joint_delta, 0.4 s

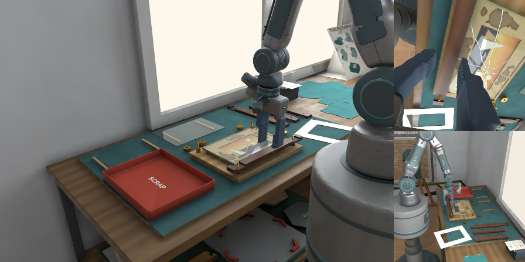R joints -14 19 143 -2 13 93, 369 79 93, 9 1 -100, 97 22 9, 42. Torso joints 227. Base. Camera -416 672 557, 83 -39 -40, -45 -89 -6

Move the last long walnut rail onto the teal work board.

R498548499489454514497
